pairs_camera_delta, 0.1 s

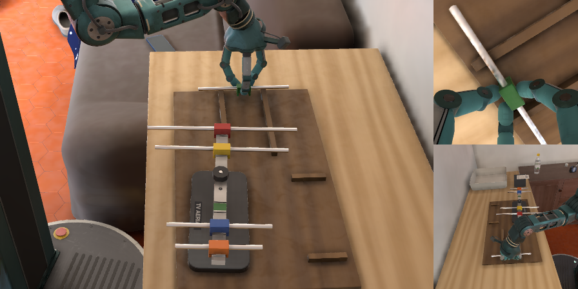R 61 -140 1440, -1 85 53, -83 28 -48, 18, tips 0 -15 151, 20 11 153, -13 7 151. Camera 916, 2 -73 -68

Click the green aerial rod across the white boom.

position x=+0 y=-3 z=-6 grip=-15 thumb thumb_x=+0 thumb_y=+5 thumb_z=-2 index index_x=-13 index_y=-7 index_z=-5 middle middle_x=+8 middle_y=-4 middle_z=-5
